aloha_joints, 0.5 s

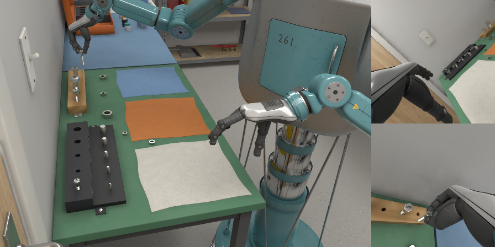R joints -6 47 56 78 27 -74 16, 257 -778 951, 0 0 -100, 43 -90 1, 7, tips 15 33 125, 21 58 126, 4 52 124. L joints 23 27 -47 131 12 -61 24, 407 9 982, 32 -27 -91, -69 59 -42, 96, tips 15 12 123, 21 -106 124, 4 -106 125. Torso joints 364. Base. Camera 971 323 1430, -66 -54 -53, -65 76 4
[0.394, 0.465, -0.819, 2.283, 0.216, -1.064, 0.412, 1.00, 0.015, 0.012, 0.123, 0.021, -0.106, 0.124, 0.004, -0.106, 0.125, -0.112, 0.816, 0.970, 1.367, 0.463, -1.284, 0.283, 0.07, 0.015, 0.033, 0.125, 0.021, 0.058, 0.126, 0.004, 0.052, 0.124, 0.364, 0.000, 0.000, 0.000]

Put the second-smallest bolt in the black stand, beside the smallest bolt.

[0.395, 0.465, -0.818, 2.285, 0.217, -1.067, 0.413, 1.00, 0.015, 0.012, 0.123, 0.021, -0.106, 0.124, 0.004, -0.106, 0.125, -0.164, 0.701, 0.919, 1.706, 0.401, -1.456, 0.453, 0.00, 0.018, 0.051, 0.118, 0.020, 0.042, 0.120, 0.004, 0.050, 0.123, 0.363, 0.000, 0.000, 0.000]
